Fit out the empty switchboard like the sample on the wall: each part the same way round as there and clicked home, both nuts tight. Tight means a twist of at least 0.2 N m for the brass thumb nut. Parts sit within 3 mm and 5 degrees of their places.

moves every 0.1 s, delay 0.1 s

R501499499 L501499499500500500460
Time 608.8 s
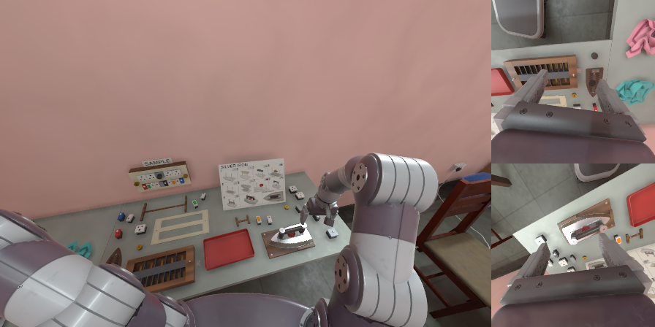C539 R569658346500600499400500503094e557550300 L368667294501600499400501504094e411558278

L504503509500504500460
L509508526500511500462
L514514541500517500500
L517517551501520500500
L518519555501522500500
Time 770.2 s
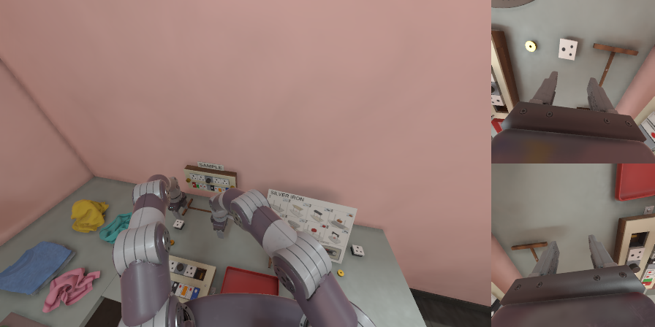C539 R470699359500600500482500402057e502595319 L411700386500600501525499597058e429599335

R503500501
hold
hold
hold
hold
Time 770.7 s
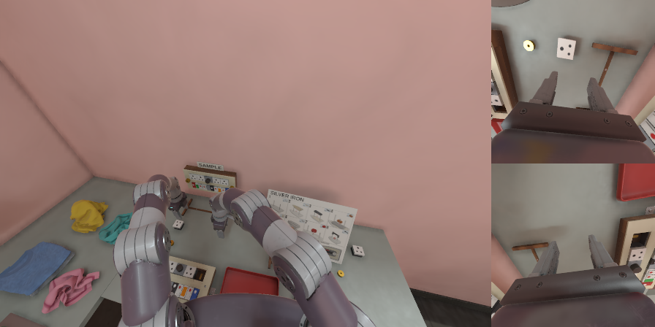C539 R470699358500600500482500402057e502595318 L411700386500600500525500597058e428599333

R521496500 L488503495
R542492500 L475508490
R556488499 L474517488
R563487498 L482525491500499501500
R567487499 L491527495
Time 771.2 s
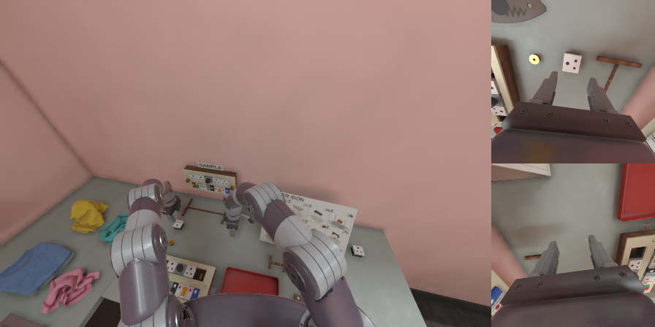C539 R488696358500600500482500402057e510587319 L402706382500600500525500597058e423603332

R568487499 L498523498
R568487497 L501513499
R568487495 L501504499
R567487493
R567487490
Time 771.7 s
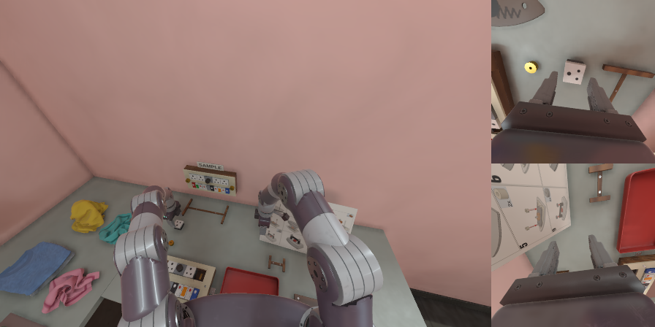C539 R523690357499600500482500402057e531576319 L400714382500600500524500597058e421611333

R567487489
R566487487
R567487485
R566487483
R566487480
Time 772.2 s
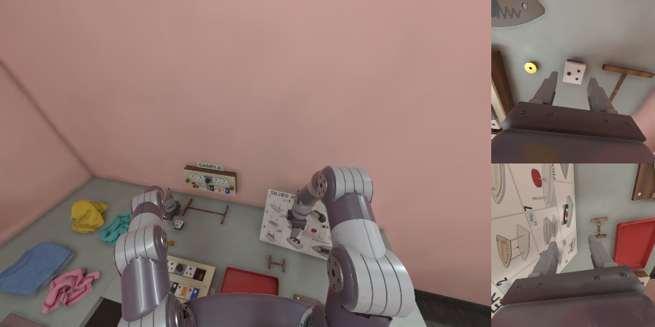C539 R557683351499600500482500402057e551568313 L400714382500600500524500597058e421611333

R564488478
R562488476
R563488474
R563491474
R564495477
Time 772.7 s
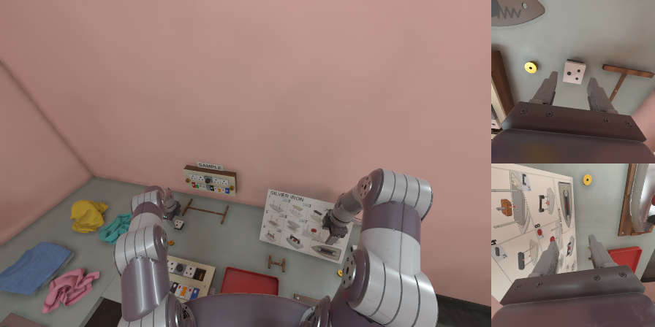C539 R590677339498600500482500402057e569564304 L400714382500600500524500597058e421611333

R564504482
R565512488
R562523497
R557532505500500498500
R550540513
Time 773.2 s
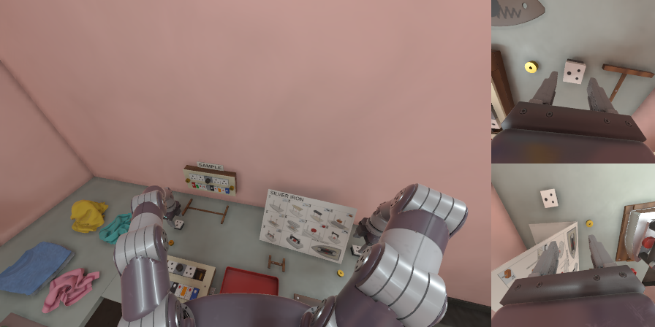C539 R622684334498600500482500402057e588572301 L400714382499600500524500597058e421611333

R543546519
R534547522
R528545521
R517538513
R506530504
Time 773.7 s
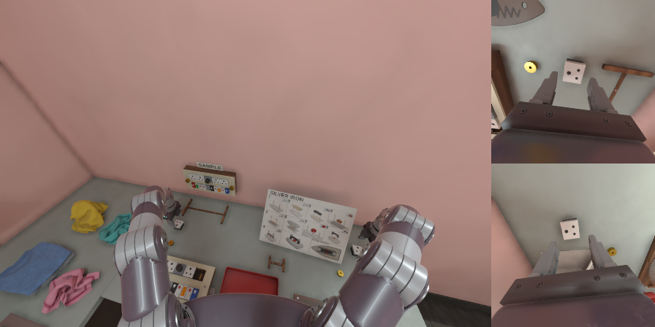C539 R641708344499600499482499402057e602602308 L399714382499600500524500597058e420611333

R501517500
hold
hold
hold
hold
R499499500
